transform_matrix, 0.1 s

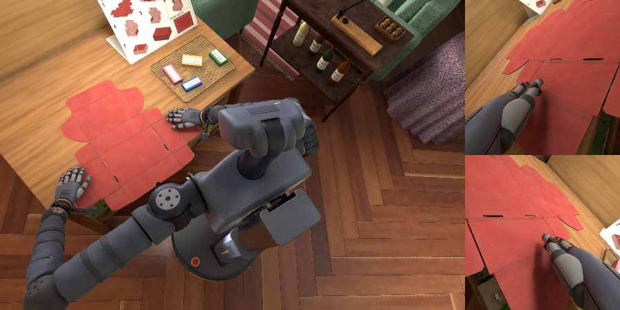R 430 -24 759, 7 6 -100, 76 64 9, 30, tips 55 104 74, 27 144 96, 3 154 102, -17 145 98, -39 119 90. L 359 478 759, 8 -3 -100, -91 40 -8, 30, tips 56 -104 74, 26 -143 97, 7 -153 102, -18 -145 98, -40 -121 87. Base. Camera -84 270 1917, 24 -32 -91, -52 -84 16
right matrix: -0.644 0.762 0.065 0.430 0.765 0.641 0.056 -0.024 0.001 0.086 -0.996 0.759; gripper: 0.030; thumb: 0.055 0.104 0.074; index: 0.027 0.144 0.096; middle: 0.003 0.154 0.102; ring: -0.017 0.145 0.098; little: -0.039 0.119 0.090
left matrix: -0.403 -0.912 0.080 0.359 -0.915 0.402 -0.028 0.478 -0.007 -0.084 -0.996 0.759; gripper: 0.030; thumb: 0.056 -0.104 0.074; index: 0.026 -0.143 0.097; middle: 0.007 -0.153 0.102; ring: -0.018 -0.145 0.098; little: -0.040 -0.121 0.087
base: 0.000 0.000 0.000

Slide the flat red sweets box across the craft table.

right matrix: -0.630 0.775 0.051 0.430 0.776 0.629 0.043 -0.032 0.001 0.066 -0.998 0.757; gripper: 0.028; index: 0.026 0.144 0.096; middle: 0.007 0.151 0.105; little: -0.040 0.123 0.085
left matrix: -0.416 -0.907 0.070 0.369 -0.909 0.415 -0.026 0.472 -0.006 -0.075 -0.997 0.757; gripper: 0.026; thumb: 0.055 -0.104 0.075; index: 0.027 -0.142 0.099; middle: 0.004 -0.148 0.107; ring: -0.017 -0.144 0.098; little: -0.039 -0.121 0.087
base: 0.000 0.000 0.010
